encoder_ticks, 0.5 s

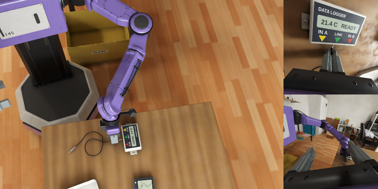R joints 136 61 38 111 41 -70 73, 441 -106 334, -13 99 -7, 93 15 34, 94. L joints 79 47 86 90 49 75 108, 601 220 18, 30 -5 -95, 94 -15 30, 6. Torso joints 670. Camera 1076 143 1374, -42 17 -89, 32 95 2
3594,2737,2483,3311,2509,1252,2879,94,2942,2581,3029,3074,2611,2905,3280,6,670

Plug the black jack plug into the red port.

3595,2737,2483,3312,2509,1254,2878,94,2945,2518,3035,2976,2636,2900,3242,0,670
